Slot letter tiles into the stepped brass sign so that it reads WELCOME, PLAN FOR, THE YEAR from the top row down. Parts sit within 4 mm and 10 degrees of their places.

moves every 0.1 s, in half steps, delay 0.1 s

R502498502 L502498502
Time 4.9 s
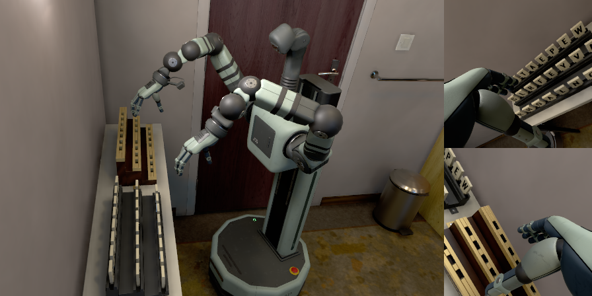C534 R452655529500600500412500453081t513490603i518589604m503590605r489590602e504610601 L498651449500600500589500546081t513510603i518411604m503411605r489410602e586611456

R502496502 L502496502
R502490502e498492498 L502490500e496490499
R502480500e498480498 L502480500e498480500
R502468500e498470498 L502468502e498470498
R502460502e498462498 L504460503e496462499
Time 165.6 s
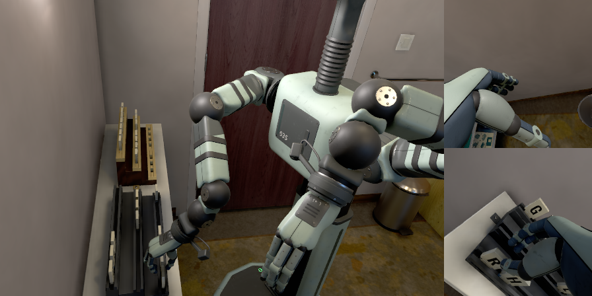C534 R484697394500600500402500480020t512523604i520556605m505556605r492534555e505606449 L539610338500600500567500575081t513510603i518411604m503411605r489410602e620566359

R503524506t501504499m500498499
R501526504t500501500m500499500
R502522502t500503500i500496500m500496500
R502514502i500495500
Rt500503500i500494500m500495500
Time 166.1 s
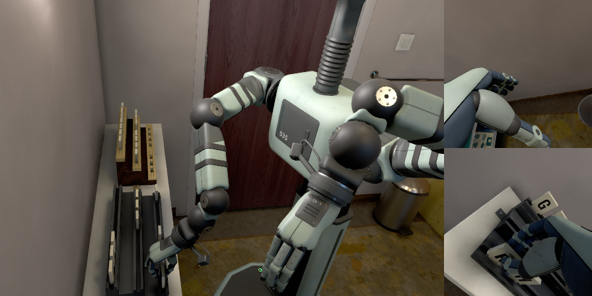C534 R484703395500600500402500480013t513526604i520552606m505552605r492534555e506611448 L539610338500600500567500575081t513510603i518411604m503411605r489410602e620566359

Rt500504500i500494500m500495500
Ri500494500m500495500
R499496504t500504501i500494500m500495500
R499482504t500501499i499498499m500499499
R501464504t501507497i499497498m500498498r500500499
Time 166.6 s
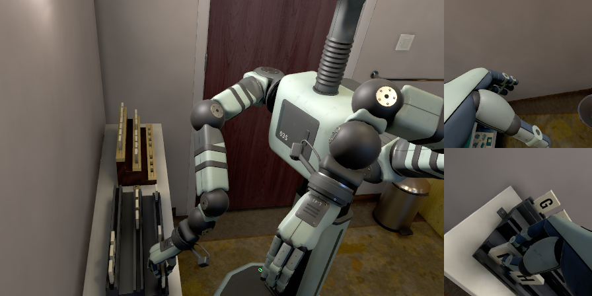C534 R484703395500600500402500480005t512528605i521545606m505547606r492534555e505610448 L539610338500600500567500575081t513510603i518411604m503411605r489410602e620566359

R501436506t501512495i498496497m500497497r500500497
R498414512t502512496i499495498m500496498
R494410529m500495498
R489424551i499494498r500500498
R484454577t501510497r500500498
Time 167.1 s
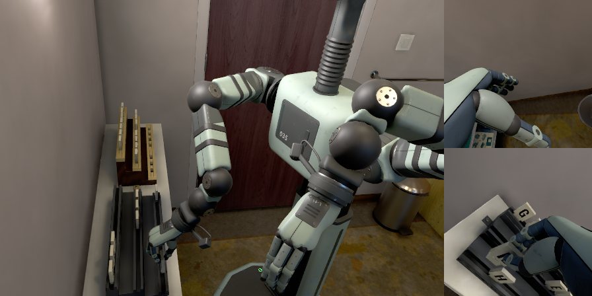C534 R484685399500600500402500480004t513530604i521546606m505547605r492534552e500594455 L539610338500600500567500575081t513510603i518411604m503411605r489410602e620566359

R478484594r500500498e460458557
R476500606
R476504610i498494498r500500498
R475506612
R475506612
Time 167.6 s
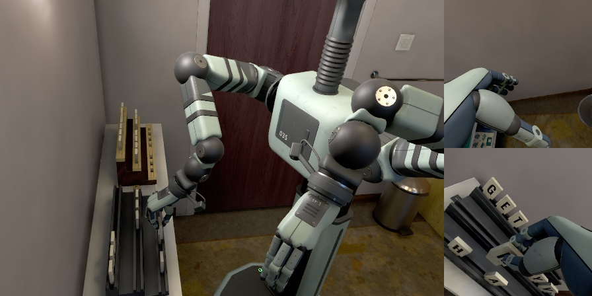C534 R478682424500600500402500480004t513530604i520546606m506547605r492534550e489585473 L539610338500600500567500575081t513510603i518411604m503411605r489410602e621566358

R475504612r500501498
R475504612
R475506612e468502605
R477506612
R475506612500498502500r500501499
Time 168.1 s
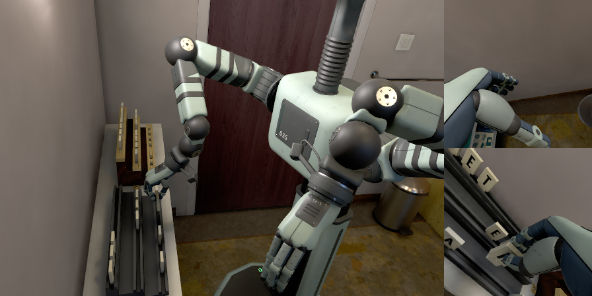C534 R471683453500600500402500480004t513530604i520545606m506547605r492535547e481584499 L539610338500600500567500575081t513510603i518411604m503411605r489410602e621566358

R475504612e495516647
R477506612e510532669
R477506612e531542678
R478506608
R479504602
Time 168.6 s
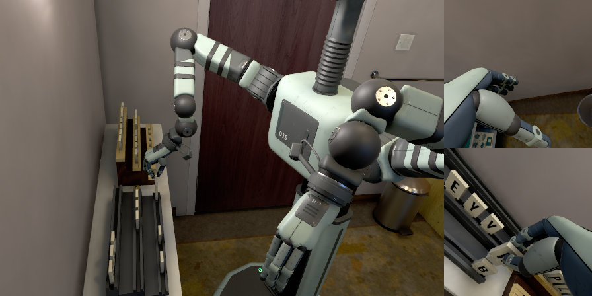C534 R464685482499600500402499480004t513530604i520545606m506547605r492536546e487592542 L539609338500600500567500575081t513510603i518411604m503411605r489410602e621566358

R482504588500500502500
R486504575498498502500
R487506565e609642595
R484506573e611636565
R479506596e612608541
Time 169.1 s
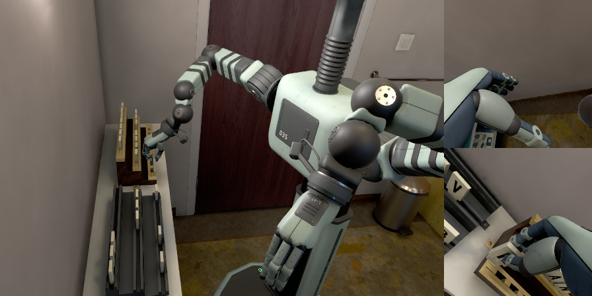C534 R459686503498600498402497479004t513530604i520545606m506547605r492536546e515622571 L539610338500600500567500575081t513510603i518411604m503411605r489410602e620566358

R478506610e607582528
R479506612500498502500e590550518
R478506610e567530511
R476504610e546516506
R476504610e530506504
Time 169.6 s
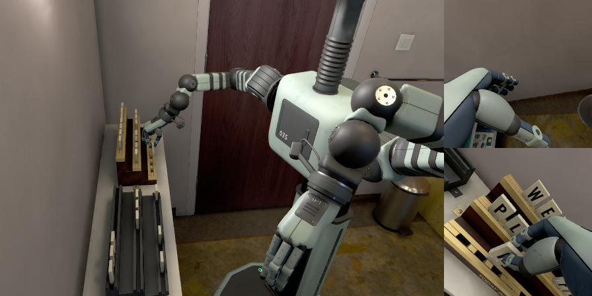C534 R453688531497600498402497479004t513530604i520545606m506547605r492536546e536636575 L539610338500600500567500575081t513510603i518411604m503411605r489410602e620566358

R476504608e518500502
R476506608e506496503
R476504608
R476504610
R474504608
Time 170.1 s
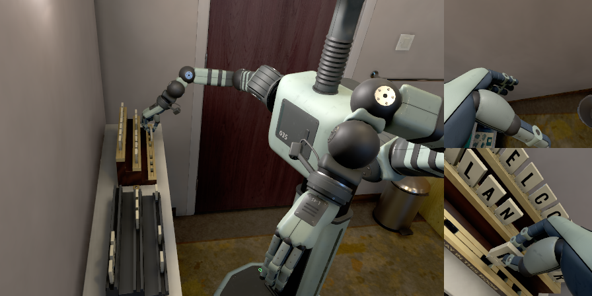C534 R446689560497600498402497478004t513530604i520545606m506547605r492536546e537634576 L539610338500600500567500575081t513510603i518411604m503411605r489410602e620566358

R476508604
R477508600
R483512581
R491514555
R496510530
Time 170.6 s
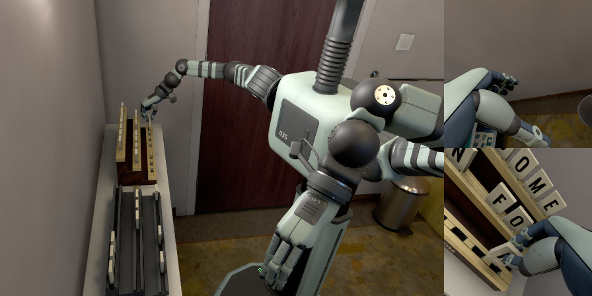C534 R440692585497600498402497478004t513530604i520545606m506547605r492536546e527627575 L539609338500600500567500575081t513510603i518411604m503411605r489410602e620566358

R500502512
hold
hold
hold
hold
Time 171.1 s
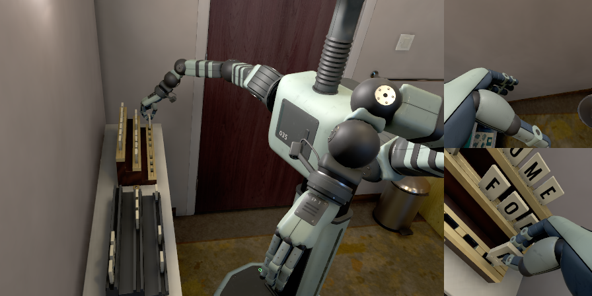C534 R440693587497600499402497478004t513530604i520545606m506547605r492536546e526627575 L539609338500600500567500575081t513510603i518411604m503411605r489410602e620566358

R502498498t502510497
R503498496
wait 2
R504498499500502502500
R502500498500506502500e510514497
R502504498501510504500
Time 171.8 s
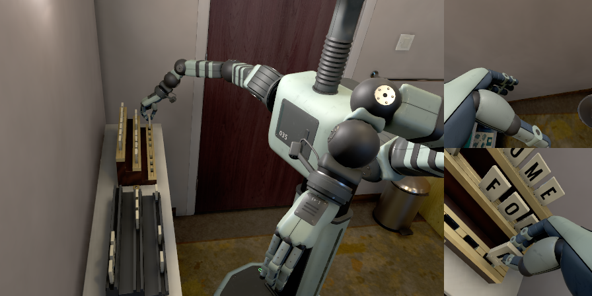C534 R440693587496600499402496480004t513530604i520545606m506547605r492536546e528628575 L539609338500600500567500575081t513510603i518411604m503411605r489410602e620566358

R502508500502508502500
R502512500
R500514500
R502516498
R502516498
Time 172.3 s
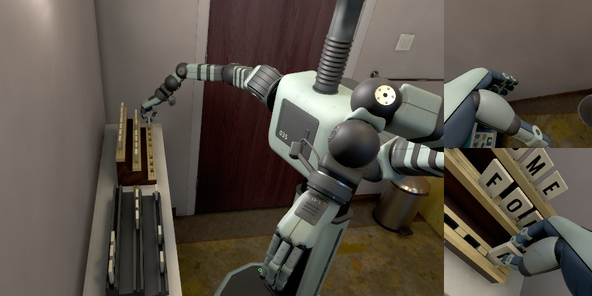C534 R439696587495600500401495484004t513530604i520545606m506547605r492536546e528630575 L539610338500600500567500575081t513510603i518411604m503411605r489410602e620566358

R504512501
R502504500
hold
hold
hold
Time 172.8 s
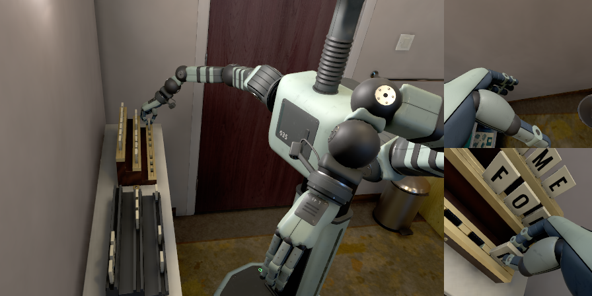C534 R439699587495600500401495484004t513530604i520546606m506547605r492536546e528631574 L539609338500600500567500575081t513510603i518411604m503411605r489410602e620566358

Rt501505498i499497499m500498499
Rt500499500i500499500m500499500
Ri500501500m500501500
hold
Rt501500500i500502500m500502500
Rt500499500
Rt500496500i500504500m500504500
hold
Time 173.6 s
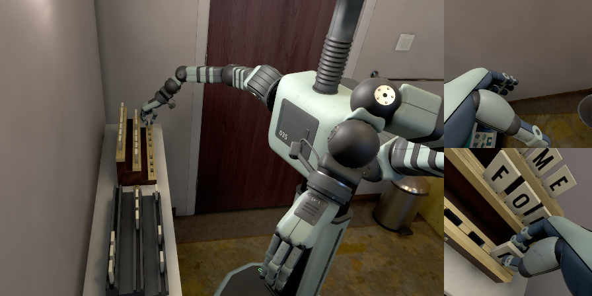C534 R439699587495600500401495484008t513527604i520548606m506549605r492536546e528631574 L539609338500600500567500575081t513510603i518411604m503411605r489410602e620566358

R502498498t500498500i500505500m500503500r500499504
Rt500501500m500502500r500498506
R502490500t500501500r500498507
R502474500
R505464493r500500503
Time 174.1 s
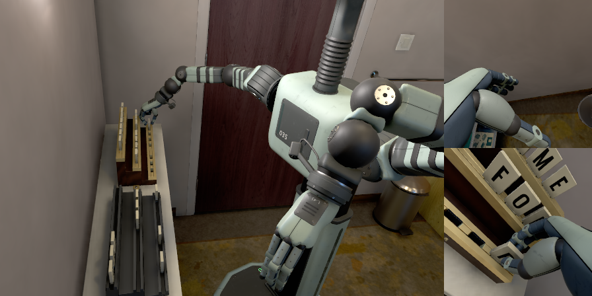C534 R439698587495600500401495484015t513525604i520553606m506553605r492534553e528630575 L539609338500600500567500575081t513510603i518411604m503411605r489410602e620566358

R509464479
R509472477
R506484487
Re503486504
R505498493t500498500i500501499m500502500
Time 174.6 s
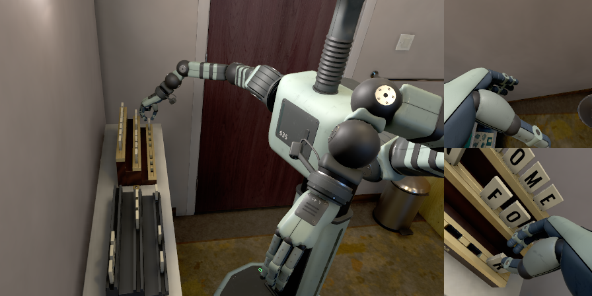C534 R440691583495600500401495484015t513525604i520553606m506553605r492534555e531629576 L539609338500600500567500575081t513510603i518411604m503411605r489410602e620566358

R512496457i500502499m500503500e517496506
R523492420t500498500i500502500
R530492397
R531496389
R529500389
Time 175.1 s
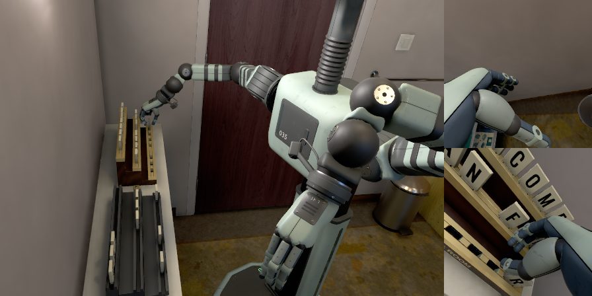C534 R444691566495600500401495484020t513523604i520555606m506556605r492534555e538630577 L539609338500600500567500575081t513510603i518411604m503411605r489410602e620566358

R529502389e504514497
R529502389500498498500e493512495
R528500391e481506493
R528500391
R529502389498498498500
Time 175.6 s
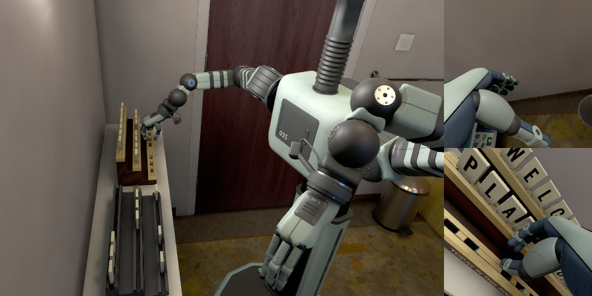C534 R451691537496600500401496483020t513523604i520555606m506556605r492534555e536632576 L539609338500600500567500575081t513510603i518411604m503411605r489410602e620566358

R529500389
R528500391500498498500
R525500402500498498500
R522500412
R520500422
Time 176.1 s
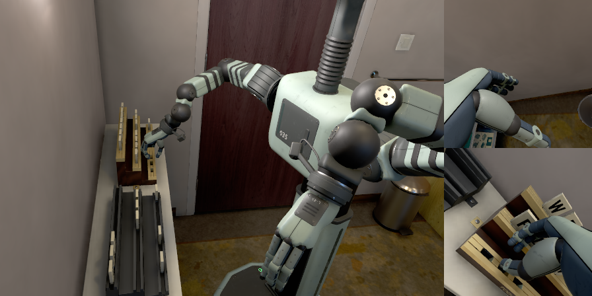C534 R458692509498600500402498482020t513523604i520555606m506556605r492534555e514620571 L539610338500600500567500575081t513510603i518411604m503411605r489410602e620566358

R519498432e382382416
R518498438500500498500e394398397
R517498434e410424385
R521500416500498498500e415444360
R525500398e423460335
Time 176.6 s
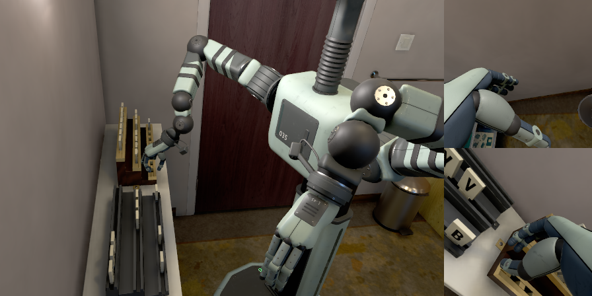C534 R462693491499600500402499481020t513523604i520555606m506556605r492534555e487596543 L539609338500600500567500575081t513510603i518411604m503411605r489410602e620566358

R527500389
R527500387
R529500389
R530500391
R528500391
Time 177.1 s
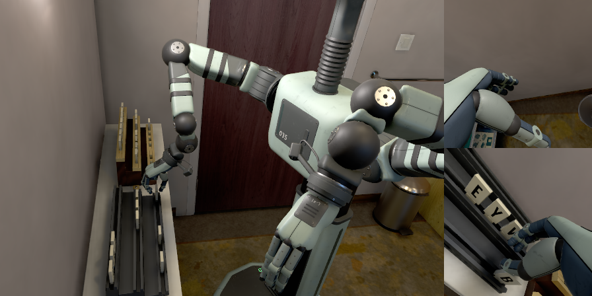C534 R469693461500600500402500480020t513523604i520555606m506556605r492534555e478593500 L539610338500600500567500575081t513510603i518411604m503411605r489410602e621566358

R528502393e521516388
R526504396e525520402
R522508406e527522417
R517510430
R514512457
